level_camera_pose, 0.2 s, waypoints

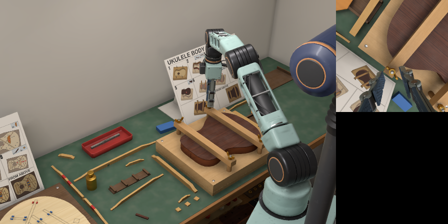R 188 1115 1704, 0 100 0, 5 0 -100, 36. Base. Camera 1216, 1 57 82, 100 -1 0
R547779676500600500505500400036 B500500500

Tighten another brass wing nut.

R550776672500600500519500402033
